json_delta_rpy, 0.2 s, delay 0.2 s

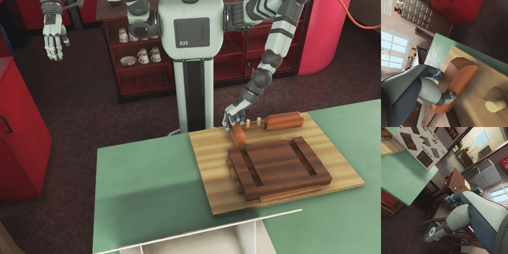R 370 -442 357, 0 0 -100, 100 0 0, 81, tips 13 -10 103, 18 89 104, 3 90 105, -11 90 102. L 491 136 77, 25 4 -97, -18 98 0, 27, tips 13 -19 104, 20 -58 106, 5 -58 105, -8 -36 47. Base. Camera 1311 -8 798, -76 -2 -65, 2 100 -5

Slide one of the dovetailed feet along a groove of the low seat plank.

{"left": {"position": {"x": 9.8, "y": 1.4, "z": -0.2}, "grip": 0.14}}
